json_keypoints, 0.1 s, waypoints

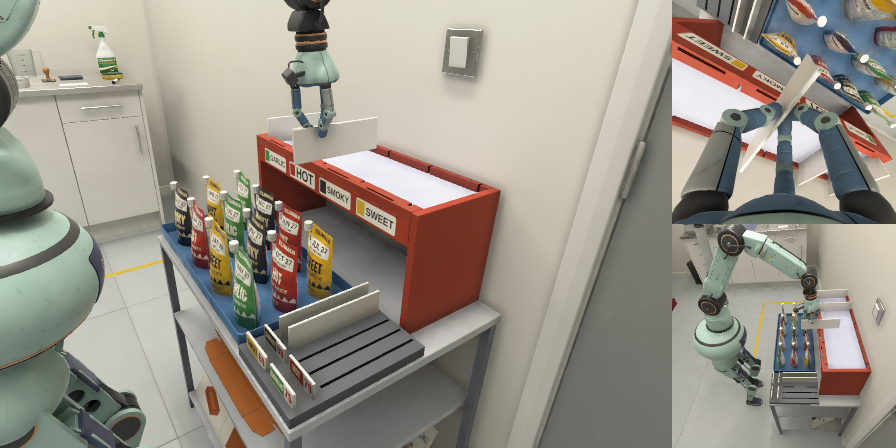R 520 -63 367, 8 -3 -100, 0 100 -3, 1, tips 0 -11 146, 5 5 146, -6 5 145. Base. Camera 57 -773 571, 52 73 -44, 82 -58 2
{"arm": {"points": [510.3, -58.5, 486.3, 520.1, -72.9, 367.1, 520.1, -52.4, 366.4], "thumb": [0.0, -10.7, 146.0], "index": [4.6, 4.5, 145.6], "middle": [-6.1, 4.6, 145.2]}, "base": [0.0, 0.0, 0.000]}

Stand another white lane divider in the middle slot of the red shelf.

{"arm": {"points": [594.8, -8.8, 476.3, 604.6, -28.4, 357.2, 604.6, 4.1, 356.3], "thumb": [0.0, 7.8, 134.6], "index": [-16.3, -9.5, 128.6], "middle": [14.5, -8.0, 129.1]}, "base": [-0.4, 0.0, 0.000]}
